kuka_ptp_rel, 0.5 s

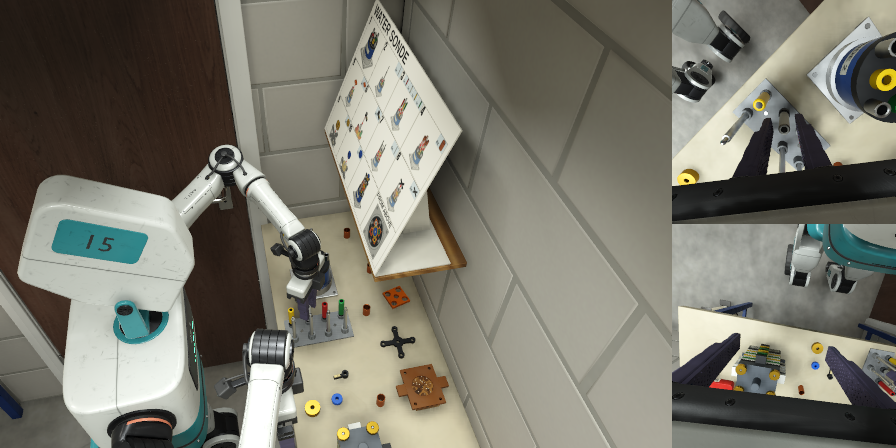R joints 139 52 -100 124 -49 97 -108, 295 -195 262, 0 0 -100, 0 100 0, 128. L joints 109 42 -111 111 -79 78 -152, 422 176 68, 0 0 -100, 61 79 0, 34. Torso joints 340. Base. Camera 280 -642 1254, 18 67 -72, 97 -25 1

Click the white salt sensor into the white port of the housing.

L: PTP_REL {A1 -0.14, A2 -0.25, A3 -0.09, A4 -0.23, A5 0.01, A6 0.11, A7 -0.06}
L: GRIP(0.0)
